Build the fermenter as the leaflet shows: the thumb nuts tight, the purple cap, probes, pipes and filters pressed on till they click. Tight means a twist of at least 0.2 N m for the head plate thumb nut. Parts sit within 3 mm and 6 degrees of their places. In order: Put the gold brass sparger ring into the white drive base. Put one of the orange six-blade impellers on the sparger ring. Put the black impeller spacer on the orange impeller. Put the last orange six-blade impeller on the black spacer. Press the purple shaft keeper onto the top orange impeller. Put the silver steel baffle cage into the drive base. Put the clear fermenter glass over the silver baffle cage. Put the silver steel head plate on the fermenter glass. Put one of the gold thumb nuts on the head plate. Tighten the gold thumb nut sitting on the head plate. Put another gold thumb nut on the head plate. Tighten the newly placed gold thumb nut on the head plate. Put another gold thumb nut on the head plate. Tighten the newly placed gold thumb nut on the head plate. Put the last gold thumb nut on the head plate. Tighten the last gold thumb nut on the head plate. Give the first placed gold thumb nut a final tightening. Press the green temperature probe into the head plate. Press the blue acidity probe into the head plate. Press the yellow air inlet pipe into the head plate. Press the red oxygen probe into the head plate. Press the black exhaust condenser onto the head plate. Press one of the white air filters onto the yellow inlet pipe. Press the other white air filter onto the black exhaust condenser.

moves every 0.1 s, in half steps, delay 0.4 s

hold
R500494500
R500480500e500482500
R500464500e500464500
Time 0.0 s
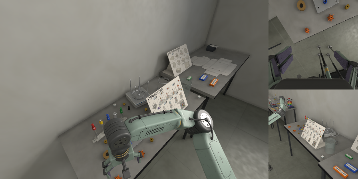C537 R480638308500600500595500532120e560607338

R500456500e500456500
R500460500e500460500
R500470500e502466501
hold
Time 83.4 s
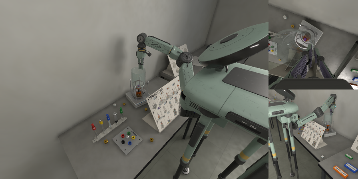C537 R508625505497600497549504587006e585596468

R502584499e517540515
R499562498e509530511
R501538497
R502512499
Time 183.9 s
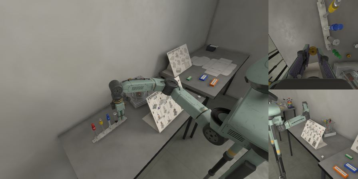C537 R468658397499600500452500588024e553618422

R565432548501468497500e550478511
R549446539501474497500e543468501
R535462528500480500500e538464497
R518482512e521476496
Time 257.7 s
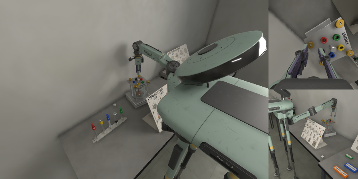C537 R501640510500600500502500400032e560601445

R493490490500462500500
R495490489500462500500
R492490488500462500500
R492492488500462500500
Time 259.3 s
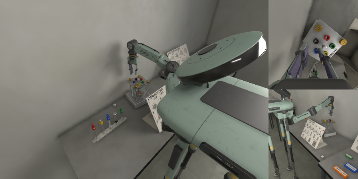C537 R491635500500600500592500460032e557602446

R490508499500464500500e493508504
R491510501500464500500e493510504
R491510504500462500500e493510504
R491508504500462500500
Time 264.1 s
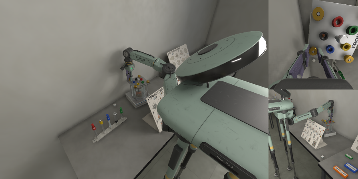C537 R481651500500600500553500415024e553607449

hold
hold
R502498499500460500510
R502498499500420500508e501510504
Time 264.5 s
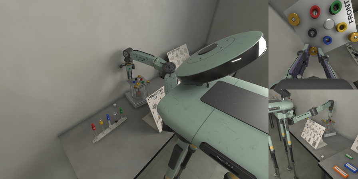C537 R481651500500600500502500400024e553605447

R500500500500404500500
R498500501500404500500
R498502501500402500500e499512506
R500502500502402499500
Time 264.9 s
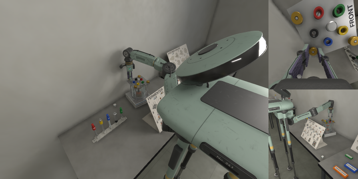C537 R481650500500600500521500402029e553605448

R502500499502402499500
R500500500500404500500e499514506
R500500500499402498500
R500500500500404500500e498510504
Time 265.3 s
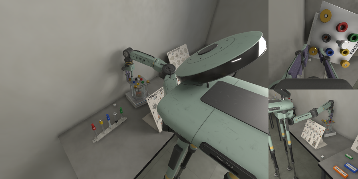C537 R481651500500600500580500440032e553608449

R500500500500404500500
R500500500500416500479e499508503
R498500501500476500500
R500500500500544500500
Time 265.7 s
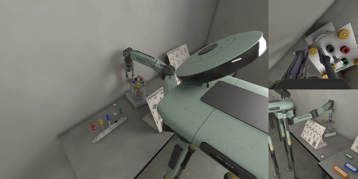C537 R481650500500600500600500507032e553611450

R500500500500580500500e499488496
R500500500500588500500
R500500500500584500500
R500500500500580500500e499484496
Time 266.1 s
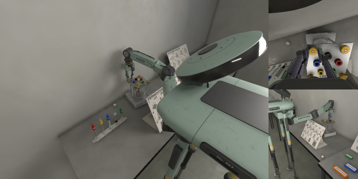C537 R481651500500600500591500541026e553613450

R500500500500552500500
R500500500500520500500
hold
hold
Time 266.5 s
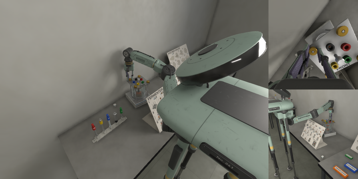C537 R481651500500600500598500480024e553611450

R500500500500542500500
R500500500500584500500
R500500500500600500500e499486496
R500500500500594500500
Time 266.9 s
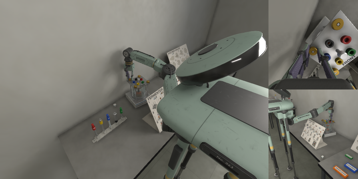C537 R481651500500600500594500465024e553609449

R500500500500560500500
hold
R501500502500506500500
hold
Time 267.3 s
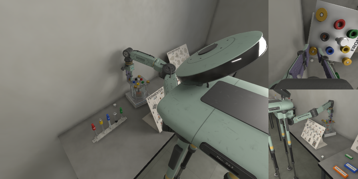C537 R481651500500600500560500420024e553608449

hold
R501500502500546500500e497486495
R501500502500582500500
R501500502500566500500
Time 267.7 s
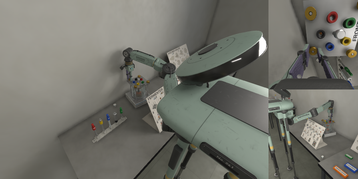C537 R481651500500600500545500411024e553607448

R503500501499528498500
hold
hold
R504500499500504500510
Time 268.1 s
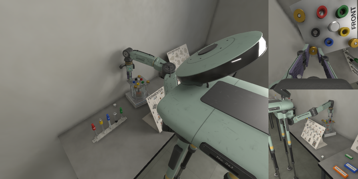C537 R481651500499600500513500401024e553605448

R504500499500504500508
hold
hold
R498498501
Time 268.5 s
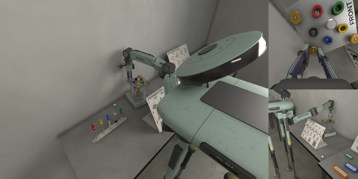C537 R481651500500600500508500400024e553605448

R500486500
R499472496
R495456477500490500500
R489452457502480499500
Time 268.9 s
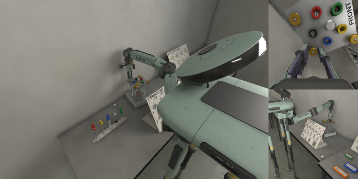C537 R481651500500600500506500400032e553605448

R484460436502472499500e512472485
R483478423499468498500e517478486
R481496417497466499500e522492493
R480508412498464501500e522518507
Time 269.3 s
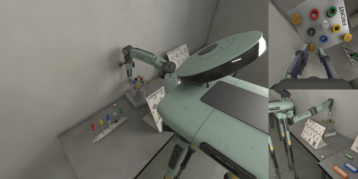C537 R481644497499600500511500401032e553603447

R482518414500464500500e519528511
R479526411497464499500e512520507
R479530406497464499500
R479534406498464501500
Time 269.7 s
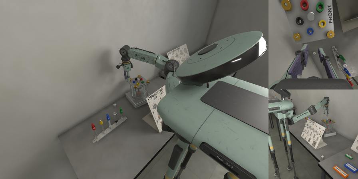C537 R477640481500600501534501406032e556599444

R480534408500464500500
R479536406497464499500
R477534407497464499500e486508507
R478534409498466501500
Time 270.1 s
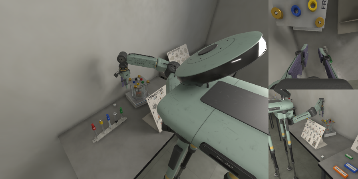C537 R473645461500600501558501418032e560603446

R482532414500468500500
R482528421497470499500
R485522441497476499500
R490516459498482501500
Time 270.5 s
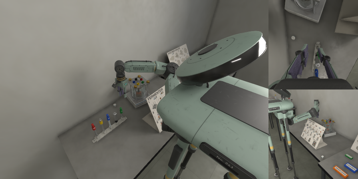C537 R468653442500600501577500437032e558605447

R496508479
hold
hold
hold
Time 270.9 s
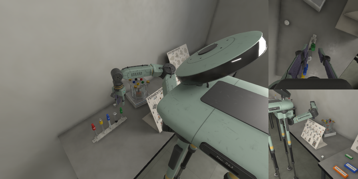C537 R465659427500600500588500453032e552607449

R496528501
R491554501
R494566502e493522507
R498554501
R502530499500500500500
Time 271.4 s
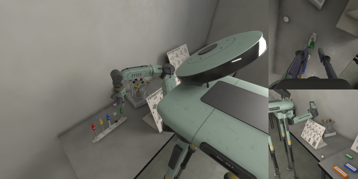C537 R464659425500600500589500455032e551608449

hold
R500500500
R500500500500500500468
hold
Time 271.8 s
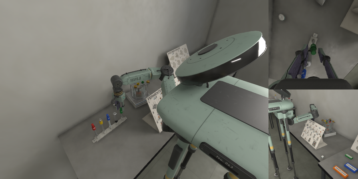C537 R463671425500600500589500455032e550613451

hold
hold
hold
hold
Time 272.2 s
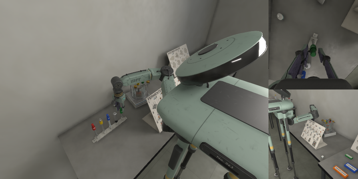C537 R463672425500600500589500455031e550613451

hold
hold
hold
hold
